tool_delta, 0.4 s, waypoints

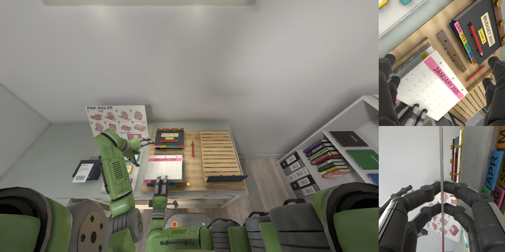R -145 727 219, -1 2 100, 1 100 -2, 0, tips 19 -5 145, 18 7 145, -18 7 145, -18 -5 145. L -257 644 338, 21 93 31, 53 -37 76, 126, tips 18 74 147, 18 -74 147, -18 -74 147, -18 74 147. Base. Camera 863, 0 77 63, 100 0 0

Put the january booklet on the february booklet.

R500507500499500500501t500530479i500457465m500458467r500541467 L499501500500500500500
